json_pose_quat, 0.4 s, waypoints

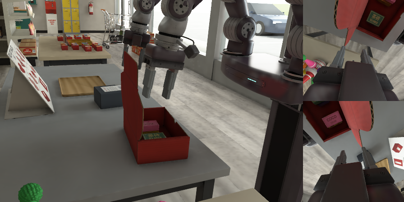R 517 -165 245, 18 -1 -98, 97 -19 18, 50. L 517 178 245, 17 0 -98, -97 -20 -17, 50. Base. Camera 716 832 472, -26 -90 -34, -96 26 4
{"right": {"position": [0.517, -0.165, 0.245], "rotation": [0.059, 0.769, 0.633, 0.067], "gripper": 0.050}, "left": {"position": [0.517, 0.178, 0.245], "rotation": [0.056, -0.770, 0.632, -0.067], "gripper": 0.050}, "base": [0.000, 0.000, 0.000]}

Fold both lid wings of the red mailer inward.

{"right": {"position": [0.549, -0.163, 0.244], "rotation": [0.067, 0.704, 0.704, 0.065]}, "left": {"position": [0.549, 0.175, 0.243], "rotation": [0.062, -0.706, 0.703, -0.064]}, "base": [0.000, 0.001, -0.001]}
